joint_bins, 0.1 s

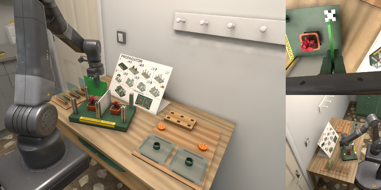R joints -29 28 98 0 54 -84, 459 149 157, 0 0 -100, 91 41 0, 3. Torso joints 488. Base. Camera -89 -568 600, 71 50 -50, 60 -80 4

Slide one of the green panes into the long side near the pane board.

128 133 130 128 121 128 1 128 128 128 128
